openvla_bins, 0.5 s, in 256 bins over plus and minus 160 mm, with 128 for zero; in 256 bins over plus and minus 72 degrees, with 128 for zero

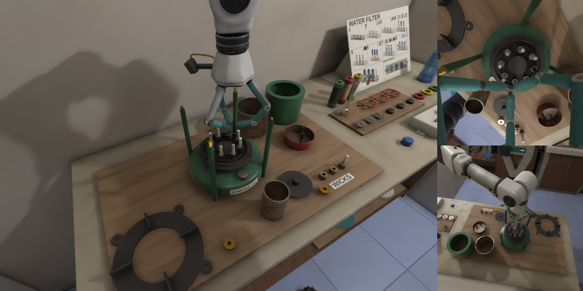R 33 -30 533, 4 72 69, 61 -57 56, 15, tips 0 -14 167, 12 7 167, -12 7 167. Camera 1322, -5 -72 -69

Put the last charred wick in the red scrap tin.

126 122 175 127 107 108 23 128 128 128 128 128 128 128 128 128
